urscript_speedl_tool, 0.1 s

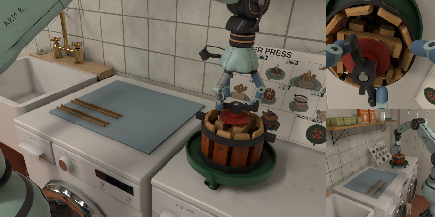R 191 321 665, 0 100 0, 80 0 60, 84, tips 0 -51 147, 43 25 146, -42 27 147. Base. Camera 523, 1 46 89, 100 -1 0

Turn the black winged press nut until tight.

speedl(in_tool([-0.010, 0.013, -0.004, -0.02, 0.03, 0.53]), a=5)
rq_move(104)
set_thumb([0.000, 0.000, 0.000])
set_index([0.000, 0.000, 0.000])
set_middle([0.000, 0.000, 0.000])
set_base([0.000, 0.000, 0.00])
